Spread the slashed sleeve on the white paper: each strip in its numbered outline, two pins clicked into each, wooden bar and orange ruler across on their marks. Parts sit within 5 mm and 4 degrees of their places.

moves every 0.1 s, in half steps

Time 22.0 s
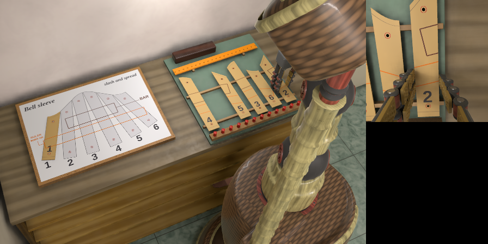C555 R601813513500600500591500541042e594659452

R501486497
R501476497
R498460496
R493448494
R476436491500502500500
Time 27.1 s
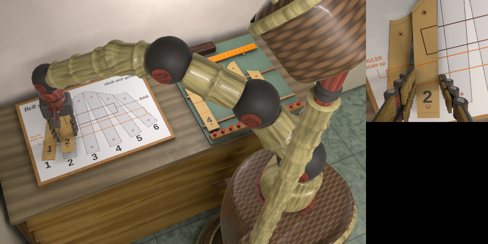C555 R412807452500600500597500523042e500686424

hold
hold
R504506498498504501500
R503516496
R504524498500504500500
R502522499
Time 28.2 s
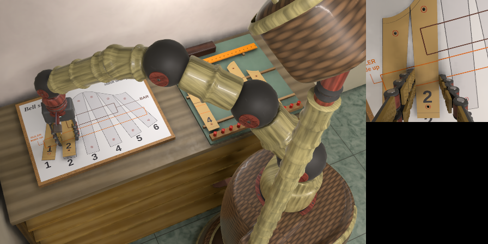C555 R413813452500600500598500520042e498689424

R503500501501500502503
hold
R503492501
R503482501
R504462500
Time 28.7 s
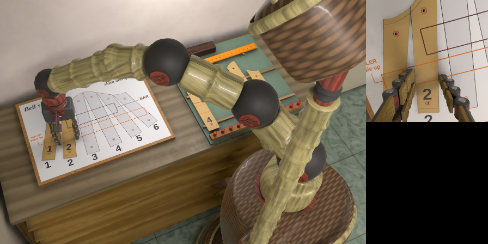C555 R413812452500600500598500520045e499688424

R507440501
R523426507500498500500
R552424515500496500500
R578436525
R596452530499496498500
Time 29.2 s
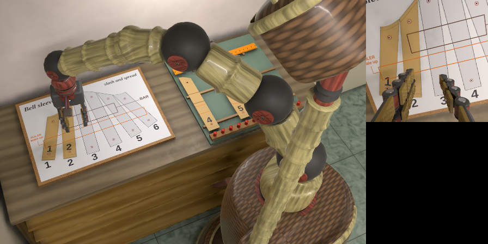C555 R424795456499600501597501522045e509675424

R604470533499496498500
R606484532499496498500
R608490533499496498500
R609494535499496498500
R609494535502496499500
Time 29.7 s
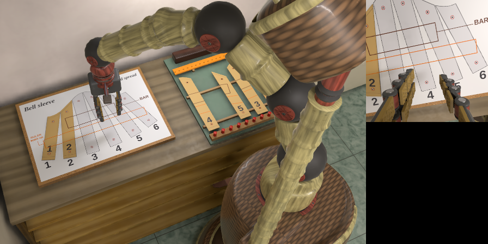C555 R452792464499600500597501526045e527662426

R609496535501496497500
R609496535501496497500
R607498535499496498500
R607496535
R609496535502496499500
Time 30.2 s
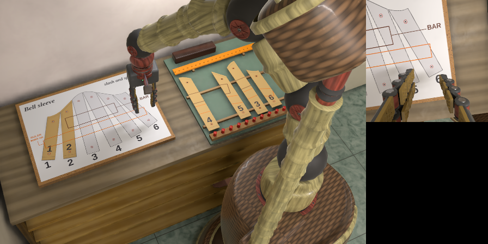C555 R480792474499600500596501529045e543654427

R608498533501496497500
R608498533501496497500
R607498535501496497500
R609496535501496497500
R607496535501496497500
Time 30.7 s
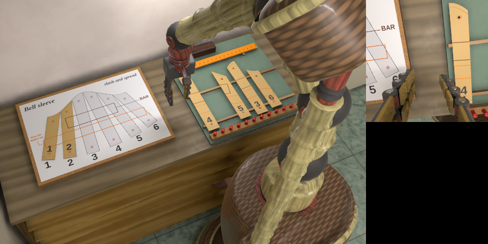C555 R508792482499600500594501533045e557650427

R609496535502496499500
R610498536502496499500
R610498536501496497500
R607498535501496497500
R607500535501496497500
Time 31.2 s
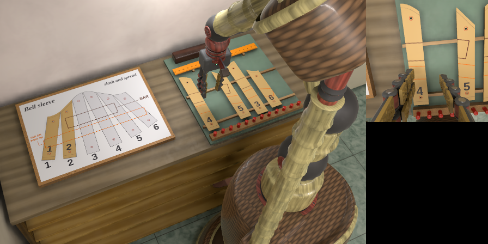C555 R535792491499600500593501536045e569647427

R609504535501496497500
R607510535501496497500
R605516534501496497500
R602524534
R592530530501498497500
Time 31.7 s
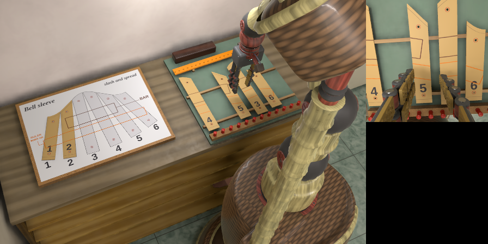C555 R562797500499600500592501539045e578648432

R576534524501496497500
R553532519
R534526511
R518514505
R507506501
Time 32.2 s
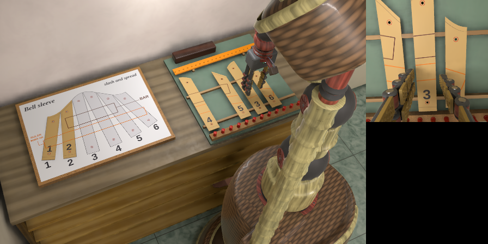C555 R573804503499600500591501541045e581652439

hold
hold
R499496498
hold
hold
R498498496
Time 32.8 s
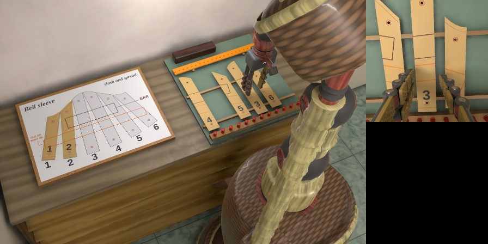C555 R573804503500600500591500541045e581652439

hold
hold
R499496498
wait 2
R495502504
R494508510
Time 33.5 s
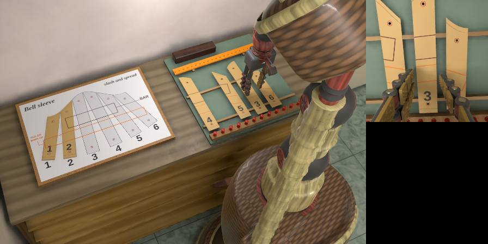C555 R572805504500600500591500541045e581652440

R492512511
R494512507
R496514502
R499518498
R501518497
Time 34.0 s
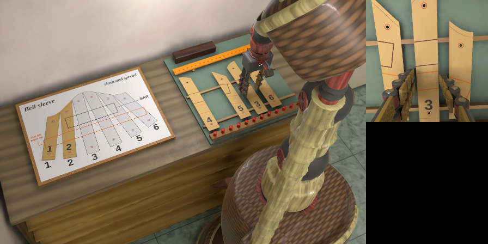C555 R571810505500600500591500541045e580655444

R501518497
R500512500
R499506498
R499500498
R501498497
R501498497500500500496
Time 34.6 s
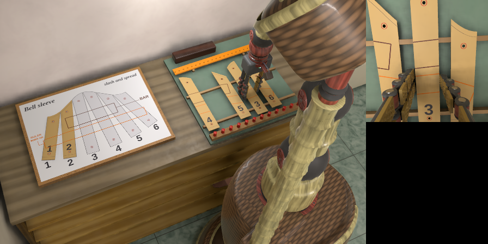C555 R571813505500600500591500541045e579657447

hold
hold
hold
hold
hold
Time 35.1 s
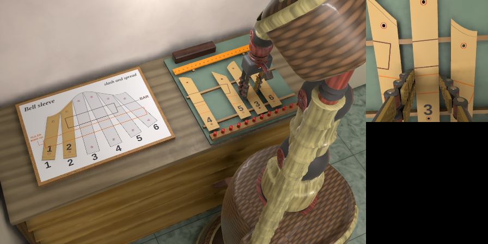C555 R571813505500600500591500541042e579657447

R499486498
R499476498
R499460498
R496450495
R479436492
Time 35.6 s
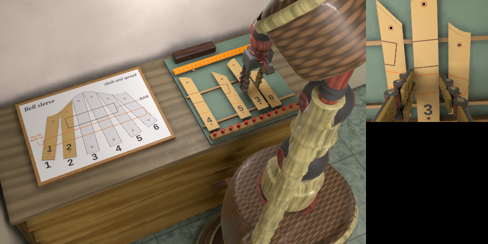C555 R570804505500600500591500540042e580654442

R457434485
R429442476
R407456471500502500500
R393472466
R390482464
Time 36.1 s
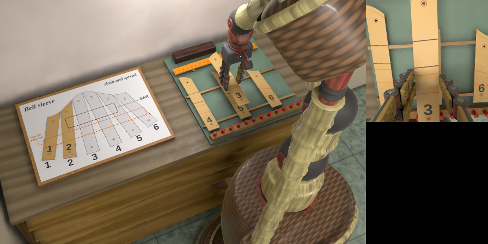C555 R549793498501600501592499540042e575648431

R390490464
R390494464
R390498464499502503500
R389498466
R390498464
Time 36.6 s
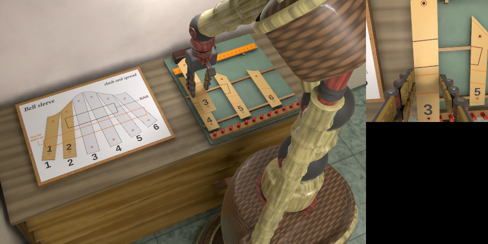C555 R520792490501600501592499539042e564649429

R388498464
R390500464
R389500466499502503500
R391498465
R391498465
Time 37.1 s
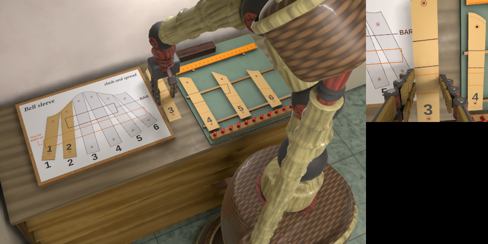C555 R491792481501600501593498538042e551652429

R391498465
R391500465
R389500466497502504500
R389500466
R392504467
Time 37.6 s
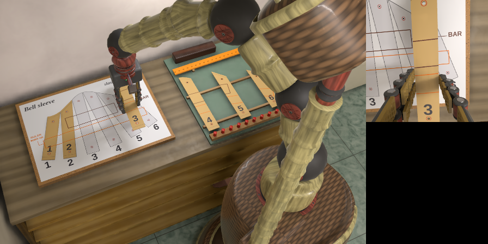C555 R462793472501600500593499537042e535659428

R393508466
R393518466
R396526467501502502500
R407532471
R424538476
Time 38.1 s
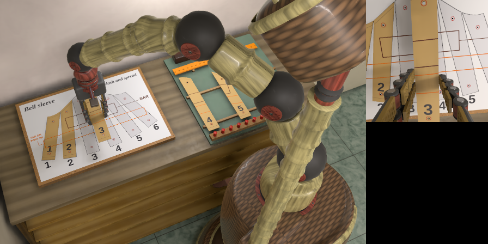C555 R435799464501600500593498536042e517670428

R443538483
R459536488
R474528492
R487518495
R495506498
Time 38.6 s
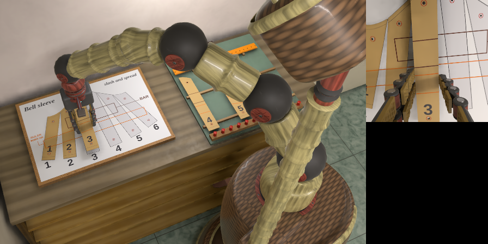C555 R427807461501600500593499536042e508679428

hold
hold
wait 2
R504498500
hold
R504496500
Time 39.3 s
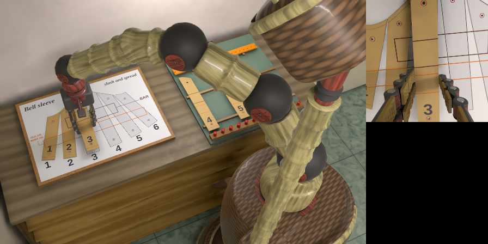C555 R427807461500600500593500536042e508679428

hold
hold
hold
R501502506498502501500
R499506512
R499508512500502500500
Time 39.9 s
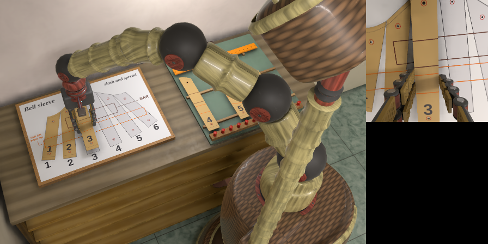C555 R427808463500600500593500535042e508680429

R499508507501502502500
R501514502501502502500
R503520501
R503518501
R503510501
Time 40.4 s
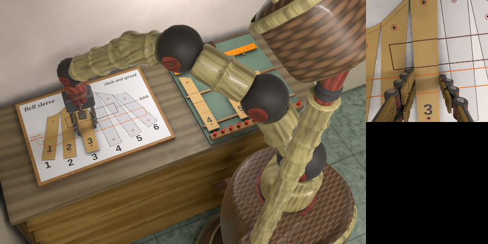C555 R426813463500600500594500534042e506683430

R502502499
hold
hold
R502496499
hold
hold
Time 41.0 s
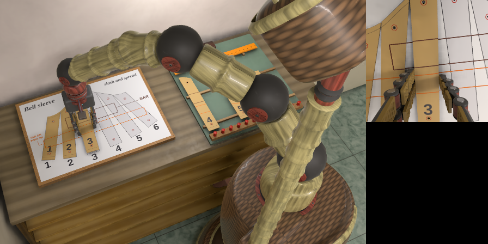C555 R426813463500600500594500535042e506683430

hold
R503496501500500500503
hold
R502494499
R502486499
R504470498
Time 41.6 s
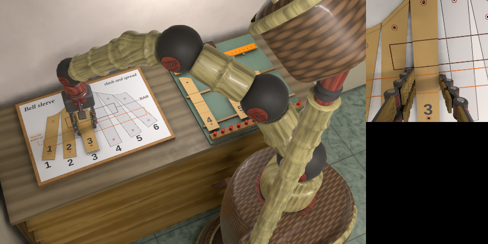C555 R426813463500600500594500535043e506683430

R504450500
R517434503
R541428507
R569432514500498500500
R588446518
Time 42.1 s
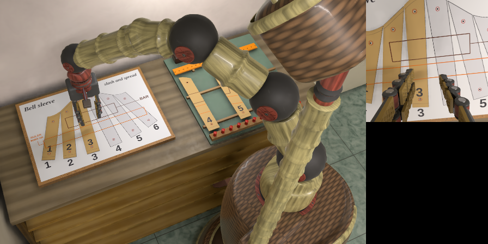C555 R434798465499600500594500535045e516672428

R601464521
R606478523499498498500
R608486522
R608492522499498498500
R608496522
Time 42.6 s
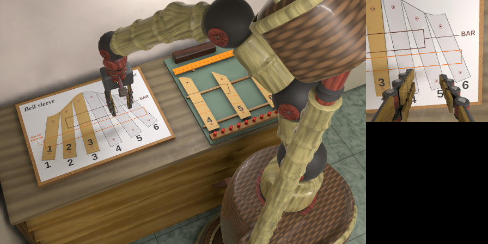C555 R460792470499600500593501537045e533659428

R609498524501498497500
R609498524
R608498522
R608496522500498500500
R608500522
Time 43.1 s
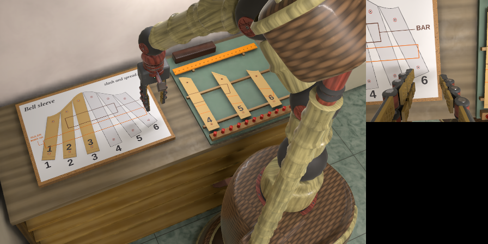C555 R488793476499600500593501538045e549653427

R609504524501498497500
R608510522501498497500
R605516521501498497500
R601522521
R592530521501498497500
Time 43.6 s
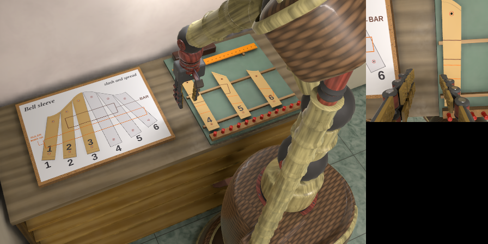C555 R515796482499600500592501539045e561650427

R575534518
R554532512
R537524507
R521516503
hold
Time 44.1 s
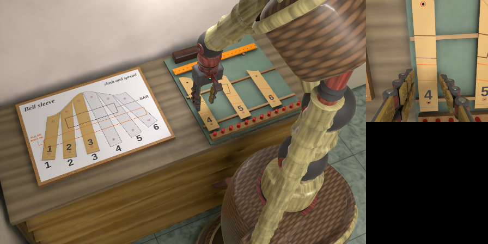C555 R528804485500600500592500540045e564652431

R503500501
R500496500500498500500
hold
hold
R498504505
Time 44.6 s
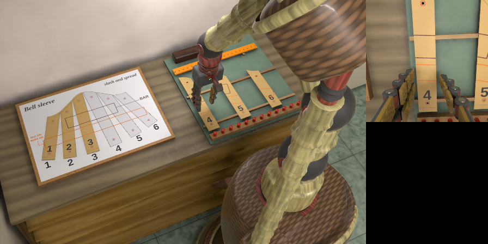C555 R528804485500600500591500541045e563652431

R494510512
R494512512
R496512506
R499516503
R500520500
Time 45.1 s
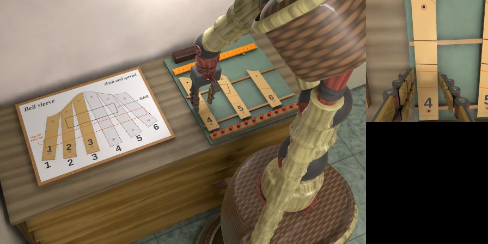C555 R527808487500600500591500541045e561654435

R502520499
R502518499
R502512499
R502506499
hold
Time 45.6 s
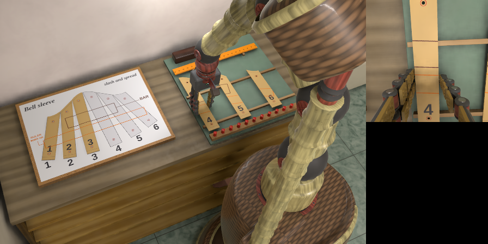C555 R527813487500600500591500541045e559657438

hold
R502496499500500500496
hold
hold
hold
hold
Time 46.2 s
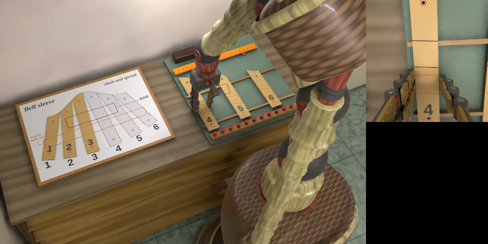C555 R527813487500600500591500541042e559657438

hold
R502490499
R502480499
R500464500
R496450497
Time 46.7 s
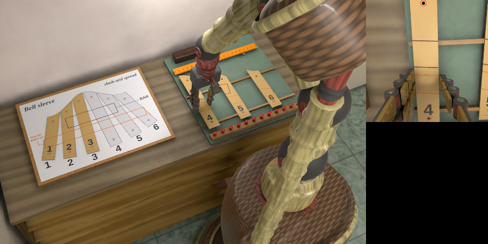C555 R527808487500600500591500541042e561655436

R482440495
R463436491
R433442485500498500500
R413454479
R398468475
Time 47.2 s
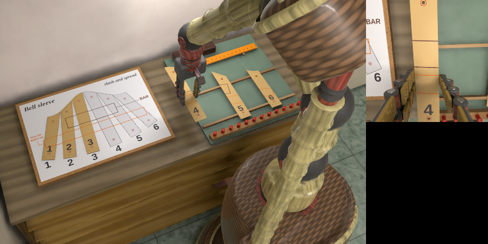C555 R511794483500600501591499541042e560650428

R393480475498498501500
R391488474
R391494474499498503500
R392498474
R391500476499498503500
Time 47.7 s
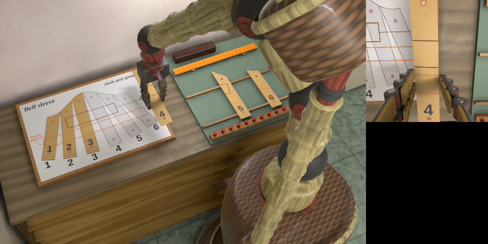C555 R483792477501600500590499543042e547654428

R391506476
R391512476
R396518476499498503500
R399524477
R413534479
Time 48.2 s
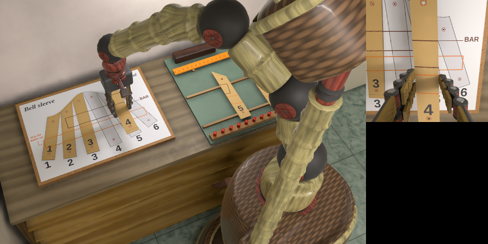C555 R455797471501600500590499544042e529663429

R428538483
R446538488501498502500
R461534492
R475526494
R488516497
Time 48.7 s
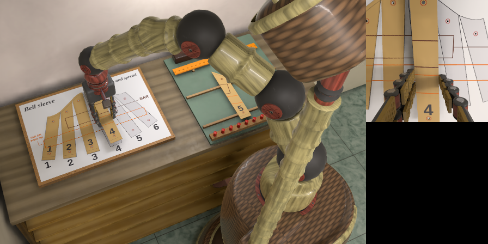C555 R443806468501600500589499545042e518672431

R496506500
hold
hold
hold
R500502504501498502500
R498506510
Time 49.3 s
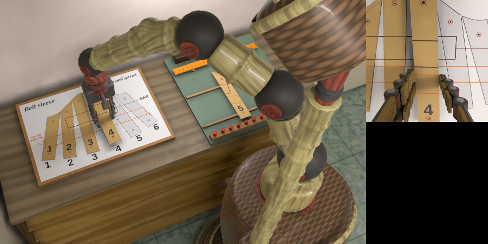C555 R442807469500600500589500545042e517673431

R498510510498496501500
R499510507
R499514503
R500518500
R502516499
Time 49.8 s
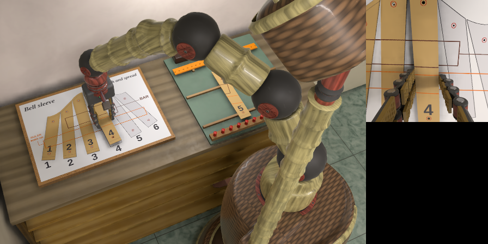C555 R441812470500600499588500547042e515676433

R502510499
R503502501
hold
hold
R502496499
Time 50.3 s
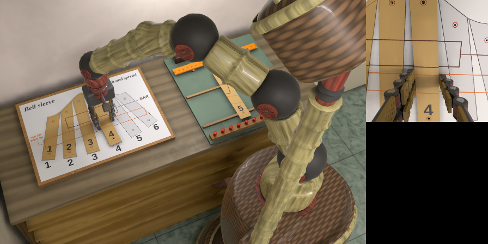C555 R441813470500600500588500547042e514677433

hold
hold
hold
R503496501500500500504
hold
R502494499
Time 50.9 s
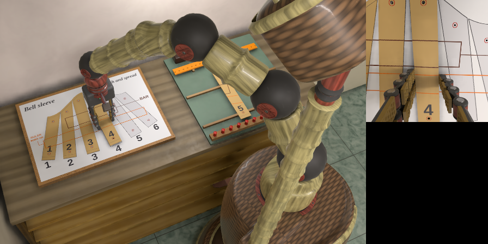C555 R441813470500600500588500547042e514677433

R502486499
R504470500501500502500
R507448501
R519432502
R542426509
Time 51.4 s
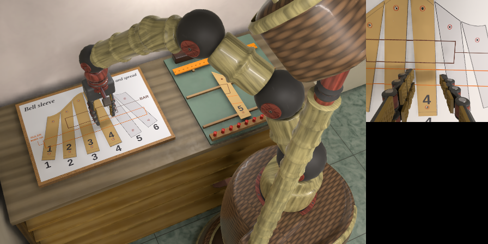C555 R443804471499600500588501547046e519672431

R571434515
R592448521500502500500
R604464524
R609480526499504498500
R609488526
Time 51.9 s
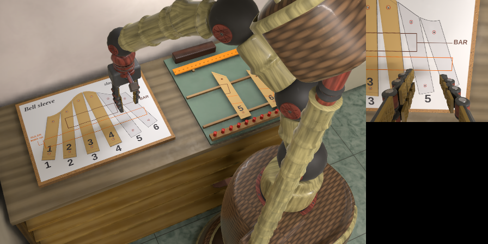C555 R465793476498600500589501545046e536659430

R609494526
R611496525
R611496525501502497500
R611498525
R609496526501502497500
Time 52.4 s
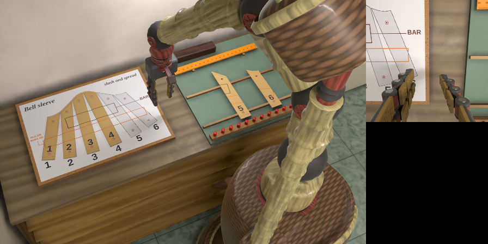C555 R494792482499600500590501544046e552653429

R609498526
R611498525501502497500
R611500525
R609500526502502499500
R609504526
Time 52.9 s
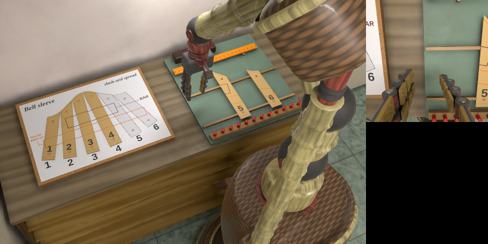C555 R522793488499600500590501543046e565649427

R609510526499502498500
R609516526
R605524526501502497500
R596530521
R578534516501502497500
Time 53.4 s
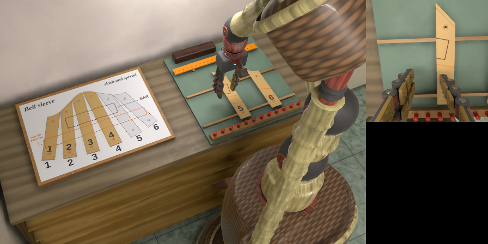C555 R549798494498600500591502541046e574649431

R558532515501502497500
R537526509
R520516506
R509506500
hold
